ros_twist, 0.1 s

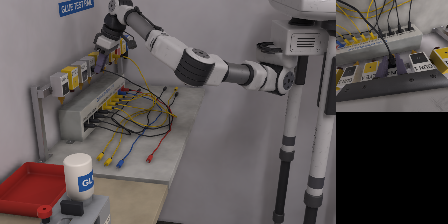R 831 -57 222, 38 -8 -92, 20 98 0, 21. Base. Camera 588 1285 573, 1 -93 -36, -100 0 -1

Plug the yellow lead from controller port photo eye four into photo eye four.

twist: {linear: {x: -0.028, y: 0.010, z: 0.050}, angular: {x: 0.00, y: 0.00, z: 0.00}}
gripper: {position: 0.027}
cmd_vel: {linear: {x: 0.000, y: 0.000}, angular: {z: 0.00}}
